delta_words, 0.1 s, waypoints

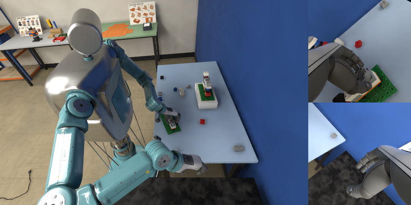R 66 636 250, 0 100 0, 100 0 9, 47, tips 15 16 124, 21 78 125, 4 78 125. L 27 838 650, 1 100 2, -97 1 -25, 40, tips 15 -19 124, 21 -74 125, 4 -74 125. Base. Camera 926, -8 70 71, 99 11 0

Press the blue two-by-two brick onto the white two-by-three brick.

R away 1 tipaway 0 open 1t500500500i500500500 L right 1 up 30 away 4 tipaway 0 open 8t500505500i500496500m501496500 B501500500
